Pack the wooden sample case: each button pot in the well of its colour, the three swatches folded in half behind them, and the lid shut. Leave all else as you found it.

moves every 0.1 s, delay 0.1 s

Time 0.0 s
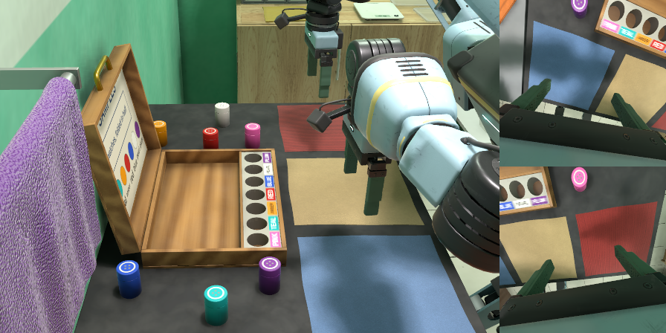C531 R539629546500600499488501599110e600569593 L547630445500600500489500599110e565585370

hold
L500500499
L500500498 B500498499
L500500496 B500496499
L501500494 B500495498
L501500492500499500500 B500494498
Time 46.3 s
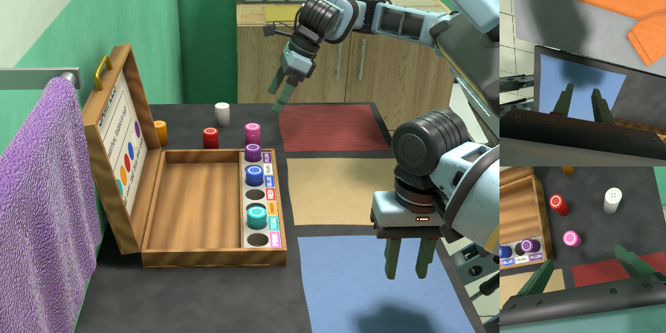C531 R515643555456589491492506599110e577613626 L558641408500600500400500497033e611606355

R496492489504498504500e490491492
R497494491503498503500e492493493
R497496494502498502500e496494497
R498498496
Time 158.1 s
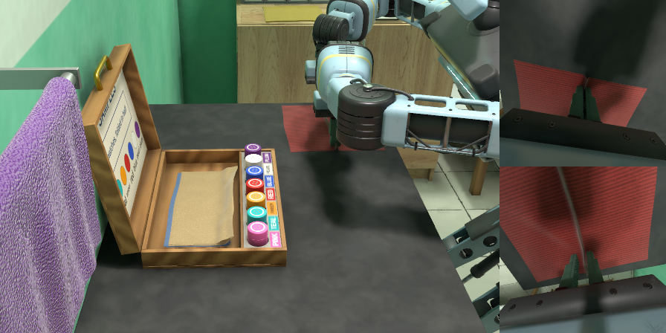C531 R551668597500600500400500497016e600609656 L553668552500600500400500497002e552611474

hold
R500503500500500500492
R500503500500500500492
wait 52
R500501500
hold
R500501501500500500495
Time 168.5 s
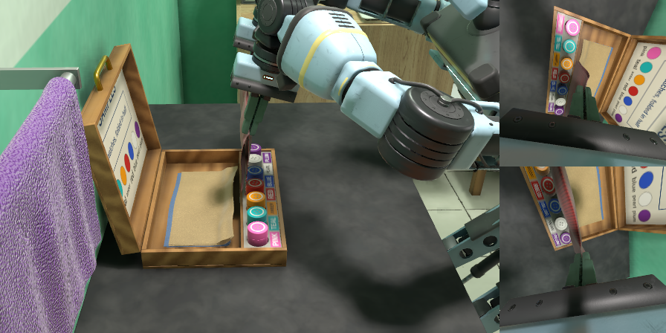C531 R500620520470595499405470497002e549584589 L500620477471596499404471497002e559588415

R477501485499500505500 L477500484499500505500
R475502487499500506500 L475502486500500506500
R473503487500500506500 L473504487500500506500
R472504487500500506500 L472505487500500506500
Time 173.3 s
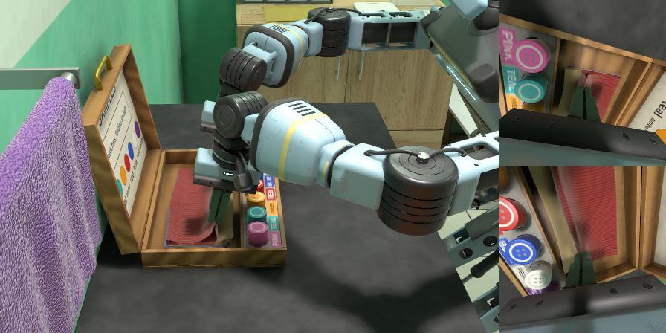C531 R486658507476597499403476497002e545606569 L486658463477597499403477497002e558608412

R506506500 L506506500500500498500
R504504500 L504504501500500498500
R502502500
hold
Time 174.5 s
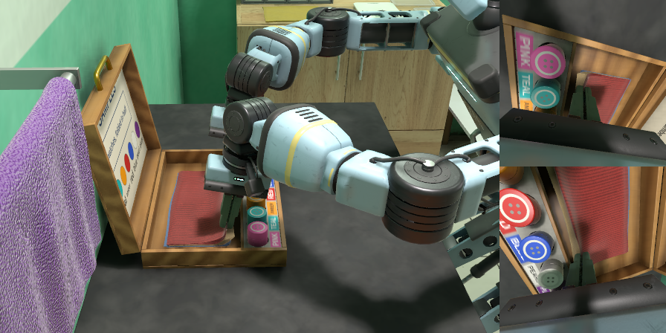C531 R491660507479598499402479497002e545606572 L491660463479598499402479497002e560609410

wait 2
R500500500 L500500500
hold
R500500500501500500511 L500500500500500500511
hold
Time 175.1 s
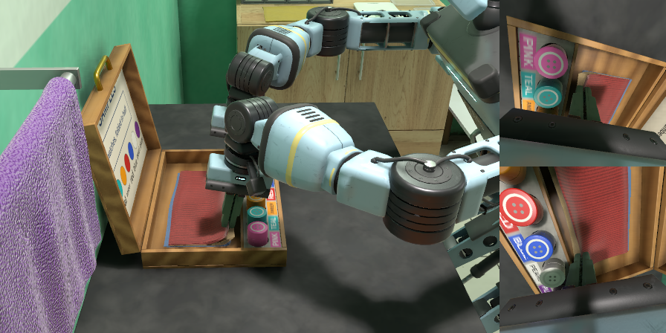C531 R491660507480598499402480497002e545606572 L491660463479598499402479497002e560609409

R500500500500500500500
hold
R500500500
hold
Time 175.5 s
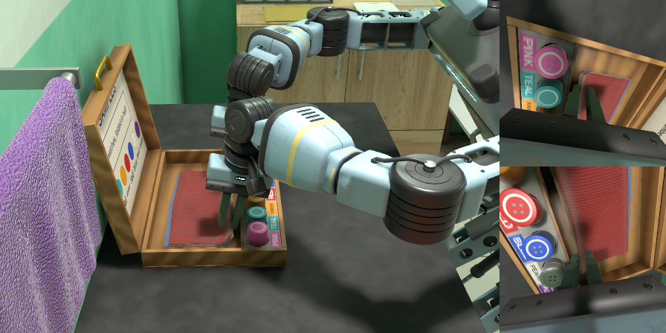C531 R491660507480598500402480497013e545606572 L491660463479598499402479497013e560609409

hold
R500495500 L500496500
R500490500500500500503 L500491500500501500503
R501483500 L500484500
R502477500500500500505 L500478500500500500504
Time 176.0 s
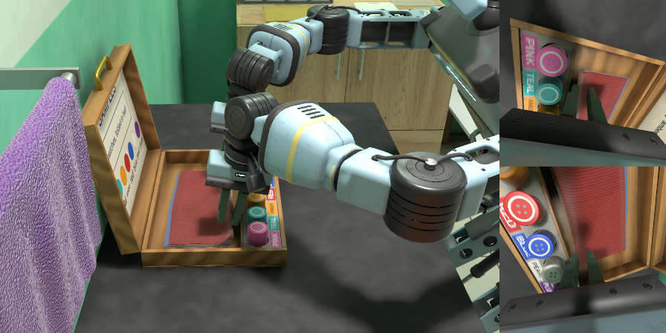C531 R491657507480598500402480497016e545605572 L492657463479598500402479498016e560608409

R504469501 L502471501
R506467502500500500510e502481505 L504467501
R509471510e501481512 L501463501500500502500
R512478519500500498509 L497463501500500504500
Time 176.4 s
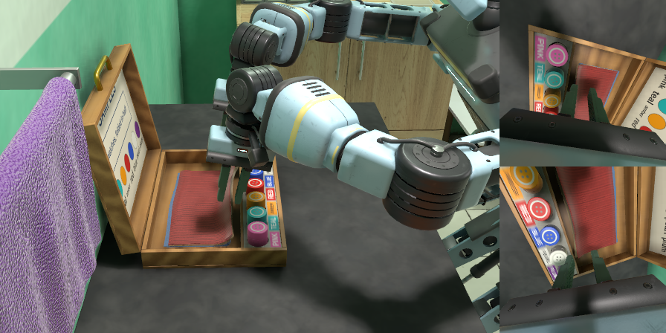C531 R493644508479598499402479497031e545598573 L492644463478598499402478497020e560603410

R515483529500500496500 L492463503500500508500
R517486537500500495509 L488463504499500512500
R519487542500500495500 L485462504499500515500
R520489543500500495509e508497544 L483462505499500516500
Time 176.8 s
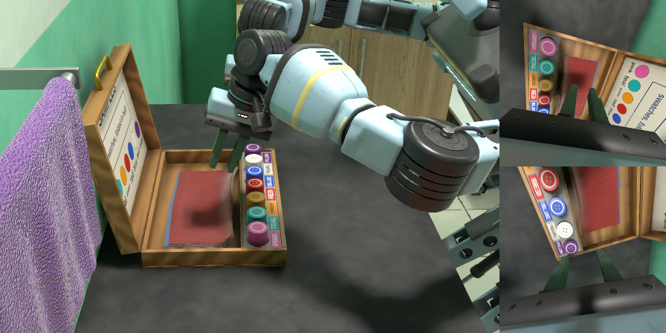C531 R500636521484599500401484497049e546594586 L488628464465594499406465498020e561596410

R520492541500500496500e511495540 L481463506499500517500e502485502
R521494537500500496509 L480465507500500518500e502486502
R522495535500500496500 L480468508500500518500
R522494533500500497509 L479470508499500517500
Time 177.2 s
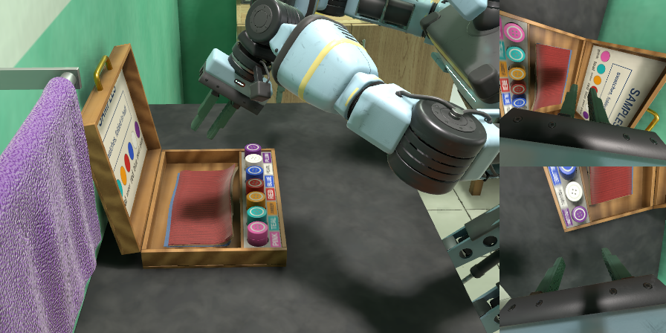C531 R509633539490599499401490497067e550593604 L480612467442581498419442498020e561590411

R522494533501500497500 L478471511499500515500
R523495533501500497508 L476472514500500514500
R524496532500500497500 L474473517500500514500
R525496532500500497509 L472474520500499515500
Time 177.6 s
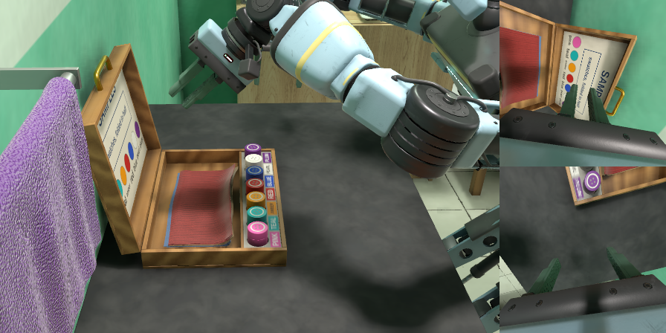C531 R519630553493600500400493497084e557594618 L470599472425566498434425498020e560586415

R525497531500500497500e521499529 L470476521499500514500
R526497531500500497509 L469479519499500513500
R527498531500500497500 L468485514500500512500
R527498530500500497505 L469492510500500510500
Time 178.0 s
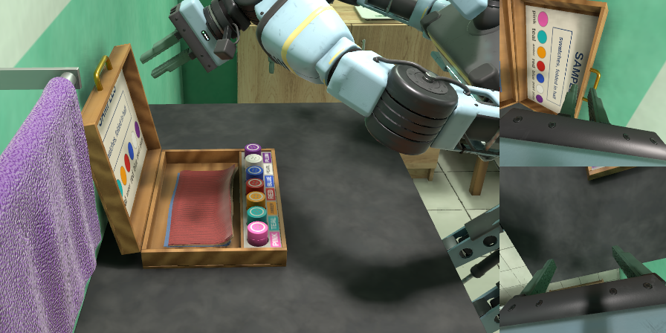C531 R530629567497600500400497497102e566594631 L457589481414550497450413499020e556584426

R524499525 L472498505500500507500
R520499521501500499503 L477502501500500505500
R514500514 L483505499500500503500
R509500509500500499500 L488505499500500502500
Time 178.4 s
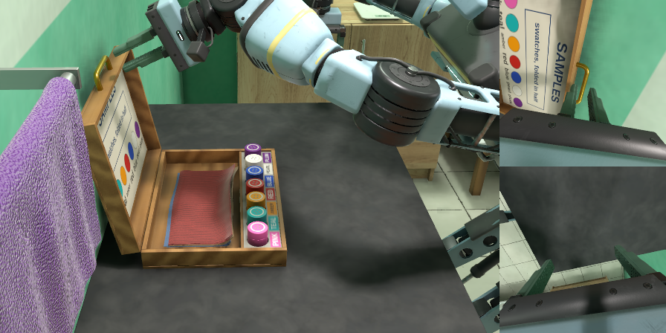C531 R540628577499600500400499497110e576596641 L446588483409542497458409499020e553586435

R504500505 L494503499
hold
hold
R500500499
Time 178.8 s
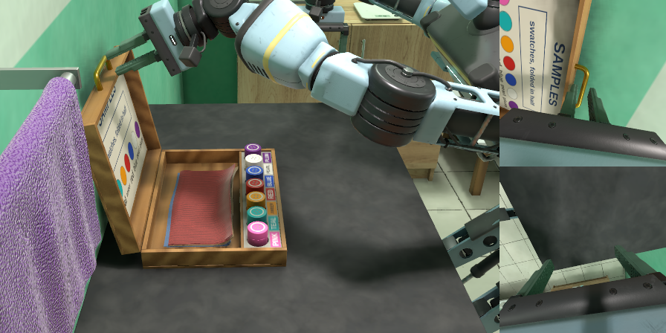C531 R541628579500600500400500497110e578596644 L444589483409541497459409499020e552587436

hold
L499500500
L497500501
L496501501
L495501501
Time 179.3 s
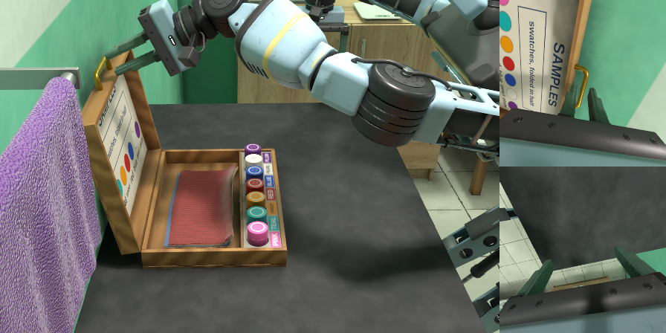C531 R541628579500600500400500497110e578596643 L443589483409541497459409499020e552587437

L495501501
L495501501
L495502500
L494502500
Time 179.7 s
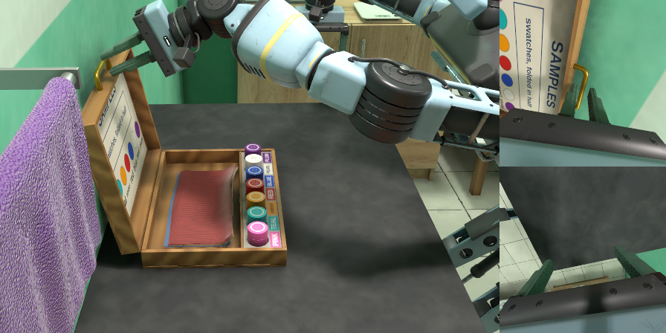C531 R541628579500600500400500497110e578596643 L441590483409541497459409499020e552587440

L494502500
L495502501
L495503500
L495503500
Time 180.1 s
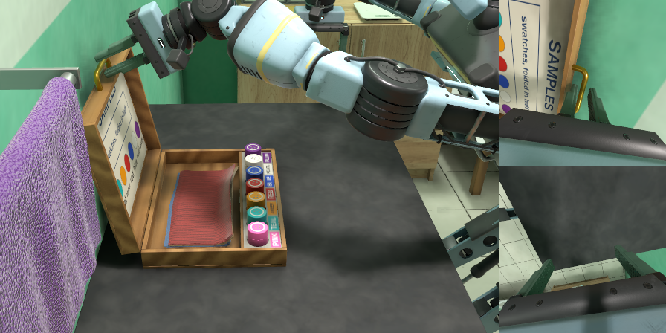C531 R541628579500600500400500497110e578596643 L439591483409541497459409499020e551588442

L495502500
L495502501
L496502500
L497502500
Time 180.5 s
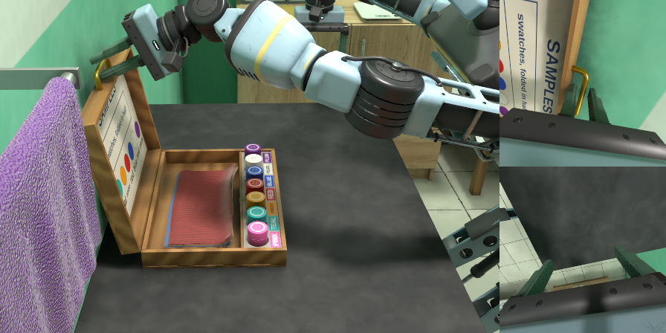C531 R541628579500600500400500497110e578596643 L436592483409541497459409499020e551589445

hold
hold
hold
L500499499500500500497
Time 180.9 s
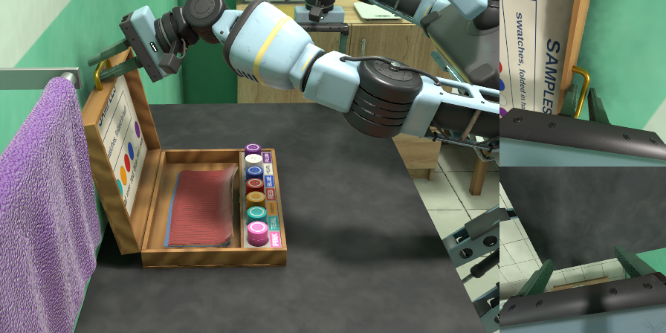C531 R541628579500600500400500497110e578596643 L436592483409541497459409499020e551589446

hold
L500500500500500500497
hold
L500500500500500500497
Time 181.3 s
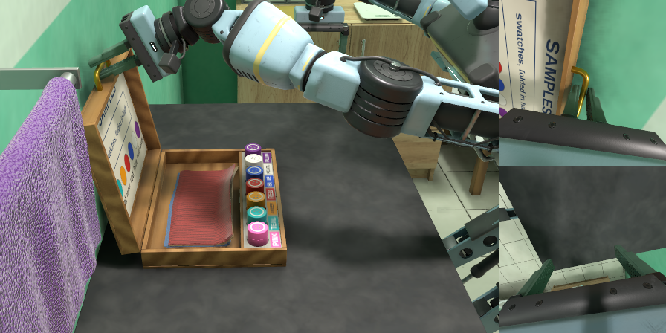C531 R541628579500600500400500497110e578596643 L436592483409541497459409499014e551589446

hold
L500500500500500500497
hold
hold
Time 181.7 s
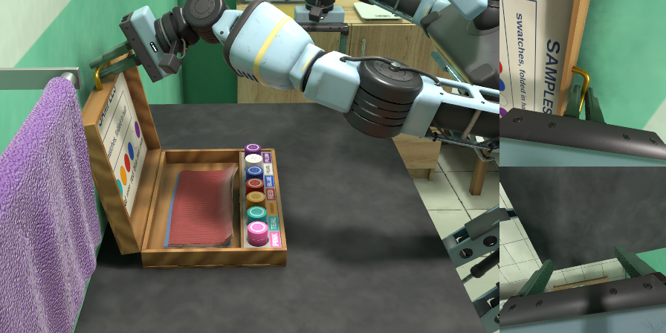C531 R541628579500600500400500497110e578596643 L436592483409541497459409499010e551589446

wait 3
L503499500
L506498500
L511497500
R501500500 L516496501501500499500
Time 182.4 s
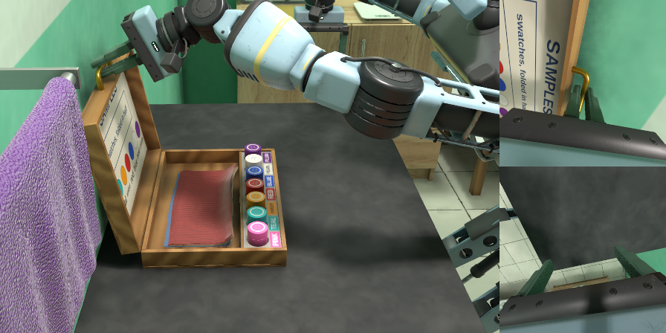C531 R541628579500600500400500497110e578596643 L437592483409541497459409500010e551589444

L520496501501500498500
L524496501
L526497501500500499500
L527498501501500498500
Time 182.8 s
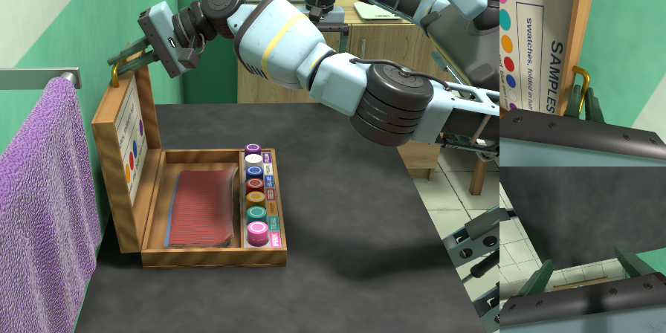C531 R541628579500600500400500497110e578596643 L445591483409542497458409499010e552587436

L526499501501500498500
L526500501501500498500
L526502502
L526503502501500498500
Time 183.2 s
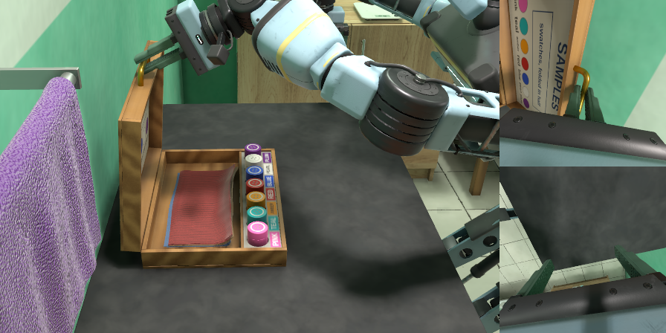C531 R541628579500600500400500497110e578596643 L456591484410544497456410500010e555586428

L525504502
L525505502501500498500
L525506502e506498487
L525508502501501498500e506498487
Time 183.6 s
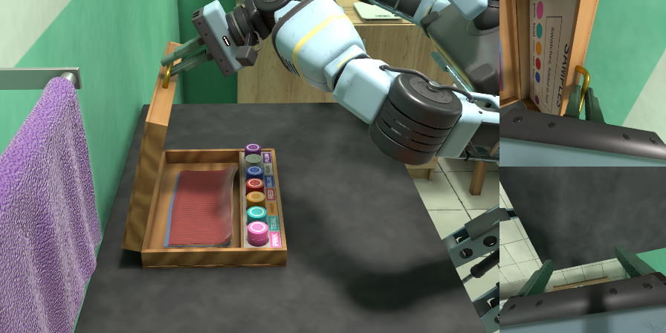C531 R541628579500600500400500497110e578596643 L467592484411546496454411499010e557586422

L524509502
L523510502501500497500
L523511502
L523512502501500498500
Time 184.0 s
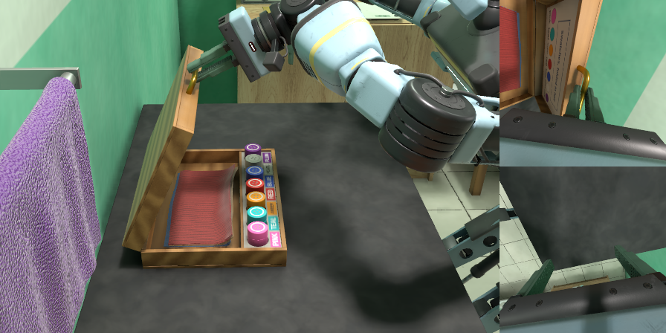C531 R541628579500600500400500497110e578596643 L478595484412548497452412499010e559585417

L522514502501501498500
L521514502501501498500
L518513502500500498500
L514512502500500498500
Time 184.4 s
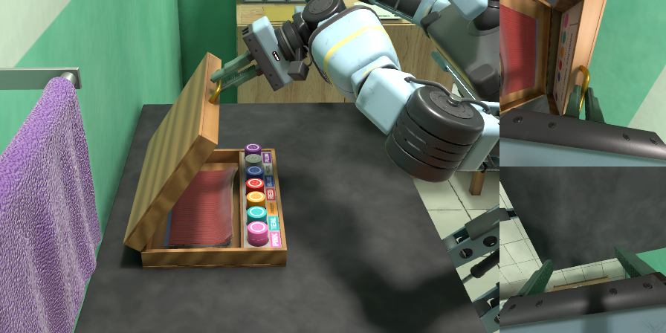C531 R541628579500600500400500497110e578596643 L488600484413549497451413499010e561587413

L509509502501500498500
L505507502
L502504502
L500503502
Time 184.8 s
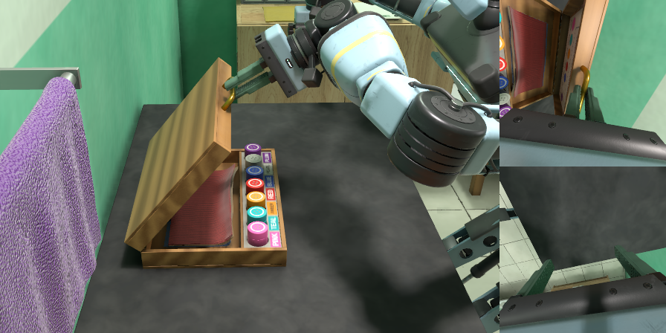C531 R541628579500600500400500497110e578596643 L493603484414551496449414499010e561588412

hold
hold
L501504502
L503506502
L507508502501501498500
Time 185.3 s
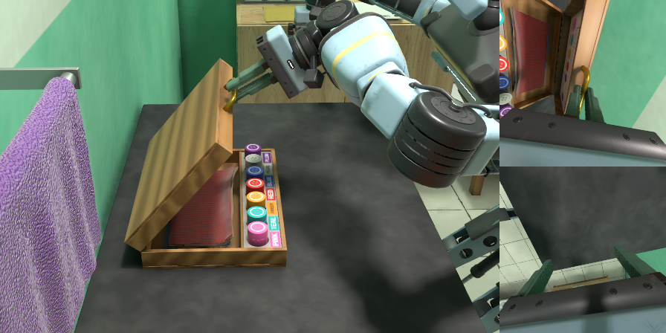C531 R541628579500600500400500497110e578596643 L494604484414551496449414499010e561588412

L510511501
L514515501
L516518501501500498500
L516520501e501505496
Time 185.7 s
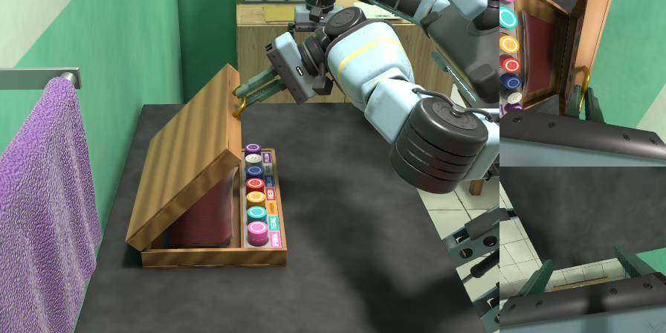C531 R541628579500600500400500497110e578596643 L500609485415552497448415499010e562590410

L516521501500500498500
L515522501500500498500
L515523501501500497500
L513523501
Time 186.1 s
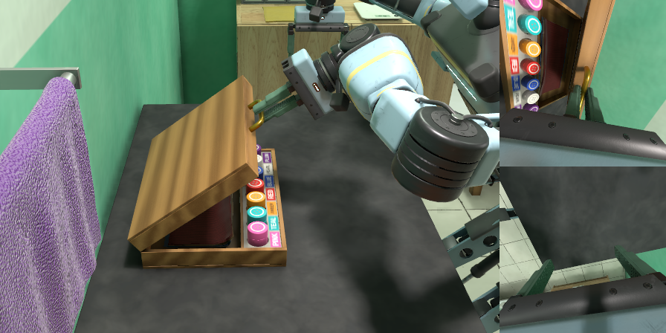C531 R541628579500600500400500497110e578596643 L506616485416554497446416499010e562592409

L512523501500500498500
L512524501500500498500
L511524501500500498500
L510524501500500498500
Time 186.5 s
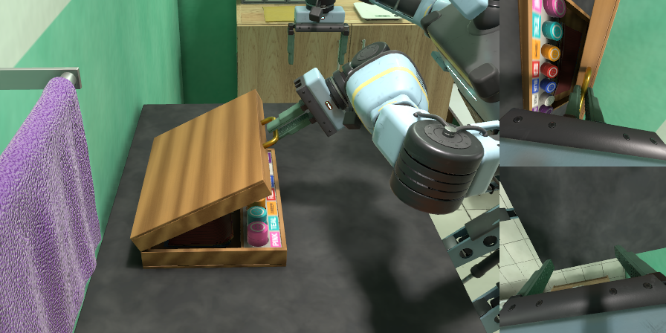C531 R541628579500600500400500497110e578596643 L513627485417556497444417499010e561598408

L509524501500500498500e498510502
L508525501500500498500e498510502
L507525501500500498500e498512502
L506525501e498512502
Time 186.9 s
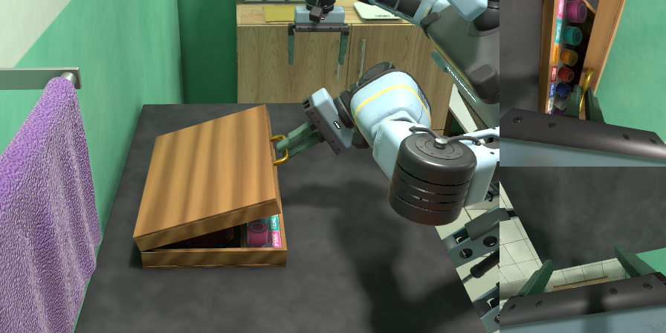C531 R541628579500600500400500497110e578597643 L517636485419558497442419499010e561601408

Re501496500 L506525501500500498500
L504523501
L503518501
L502513501500500499500
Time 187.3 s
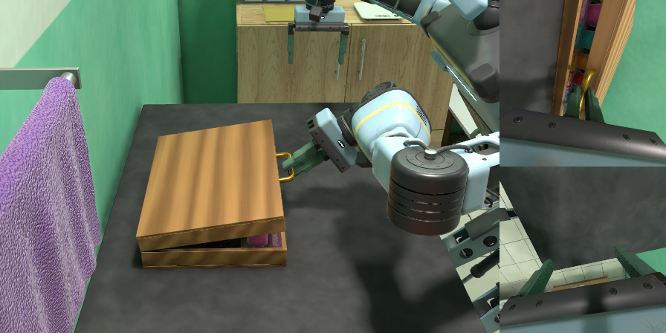C531 R541628579500600500400500497110e578596643 L520646485420560497440420498010e560606409

L501508501
L500504501
hold
hold
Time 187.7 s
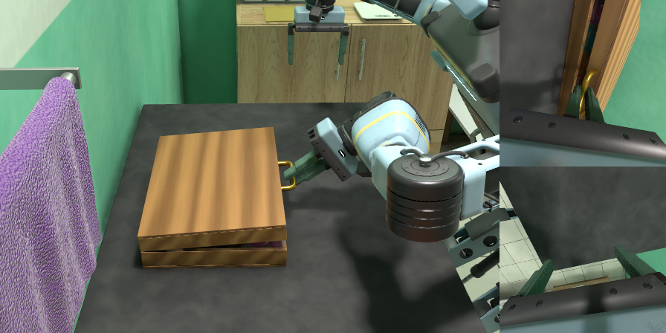C531 R541628579500600500400500497110e578596643 L520650485420560497440420498010e560608409

L499501501
L500502501
L500503501
L500504501500501499500
L500504501
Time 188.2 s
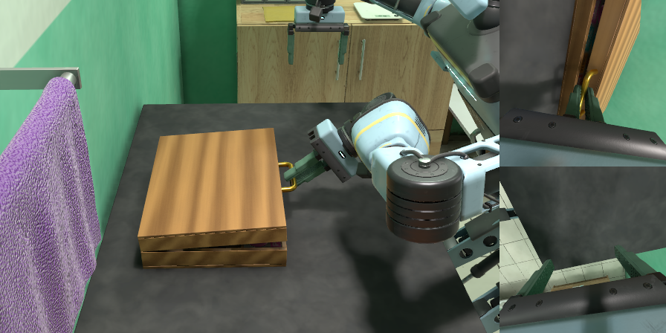C531 R541628579500600500400500497110e578596643 L521651485420560497440420498010e560609409

L500503501
L500504501
L500504501
L500504501
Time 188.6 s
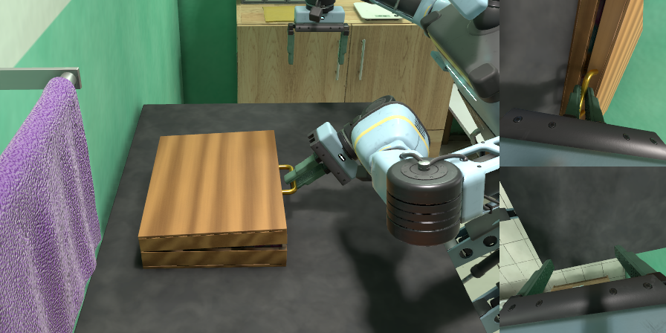C531 R541628579500600500400500497110e578596644 L521653485421561497439421498010e560610409

L500504501
L500504501500500499500
L500504501
L500504501
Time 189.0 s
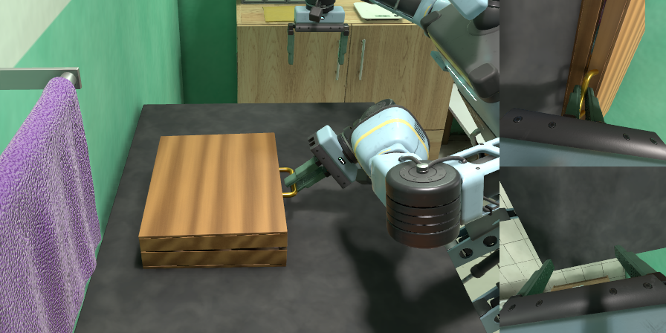C531 R541628579500600500400500497110e578596643 L521654485421561497439421498010e560611409

L500504501
L500503501
L500503501
L500504501
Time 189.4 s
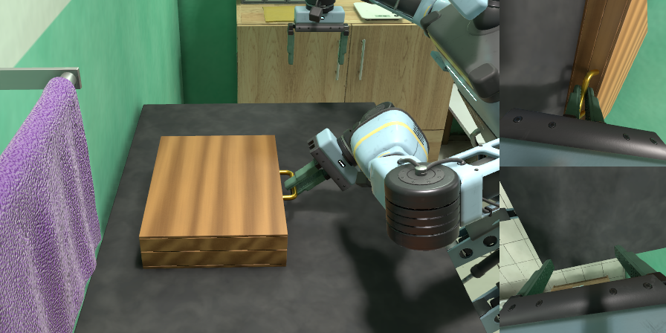C531 R541628579500600500400500497110e578596643 L521656485421561497439421498010e560612409

L500500500
L500500501
hold
hold
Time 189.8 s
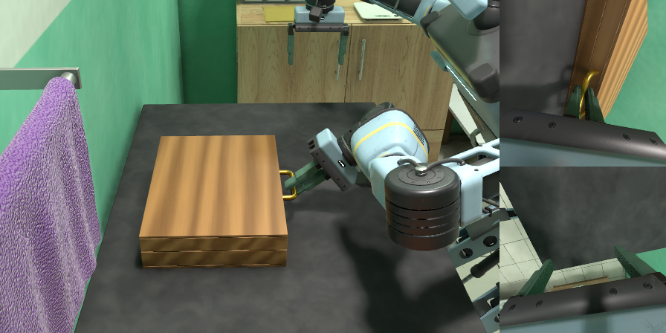C531 R541628579500600500400500497110e578596644 L521656485421561497439421498010e560612409

hold
hold
L500500501500500500509
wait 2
L499500500
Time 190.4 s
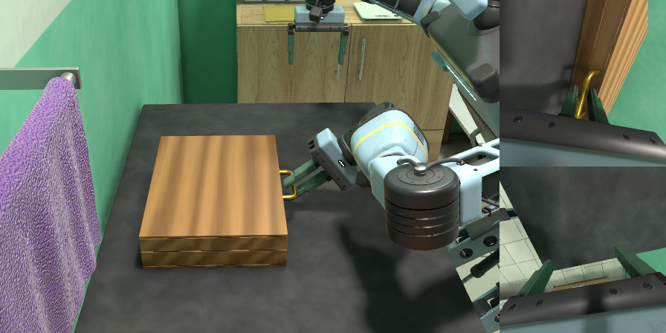C531 R541628579500600500400500497110e578596644 L521656485421561497439421498019e560612410

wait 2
L501499500
L504497500
L507494500
L512490498
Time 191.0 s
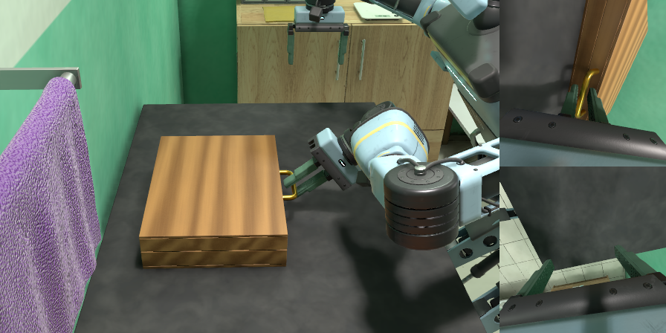C531 R541628579500600500400500497110e578596644 L522655485421561497439421498019e560612410

L516487496500500499519
L518482489500500495500
L519479482500500490529
L517479475500500486500
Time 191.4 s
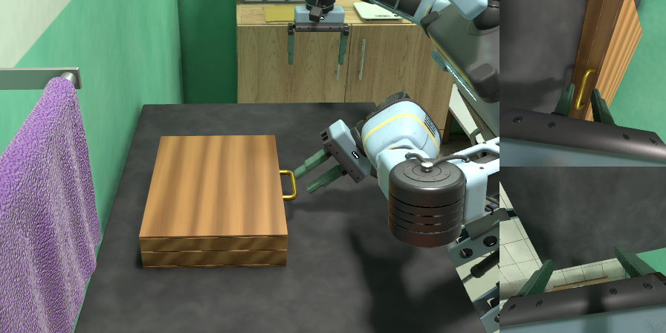C531 R541628579500600500400500497110e578596644 L528650483423564498436423498038e561609407

L514481472501500485513
L513482470501500485500
L512483470501500485511e528485473
L511484469500500485500e528486475
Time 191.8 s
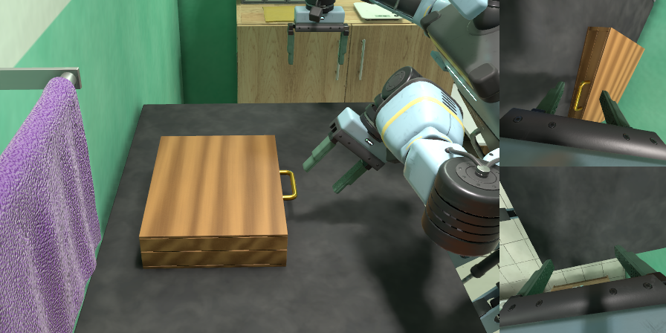C531 R541628579500600500400500497110e578596644 L535641471438578498422438498065e571602394

L511485469500500486512
L510486467501500486500
L510487466501500486511
L510488465500500485500
